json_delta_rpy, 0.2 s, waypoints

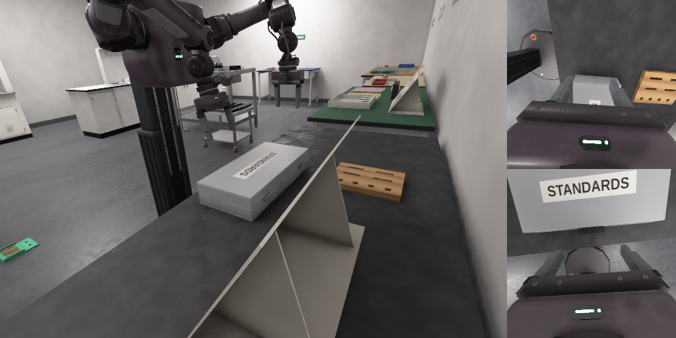R 347 -99 159, 26 1 -97, 0 -100 -1, 110. L 463 161 208, 0 0 -100, 100 0 0, 70. Base. Camera 877 -714 388, -50 76 -42, 84 54 -5

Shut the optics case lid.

{"done": true}
